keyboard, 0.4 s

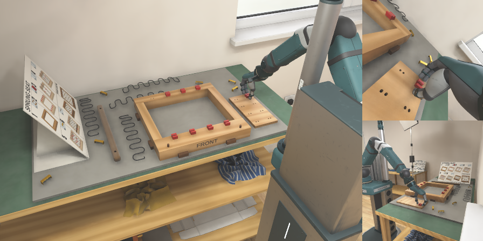R 300 789 1232, 1 100 0, -36 0 93, 33, tips 15 23 124, 21 71 125, 4 71 125. Base. Camera 830, -1 61 79, 100 1 0

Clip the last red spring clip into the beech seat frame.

> x11 thumb 0 5 0 index 0 -4 0 middle 0 -6 0
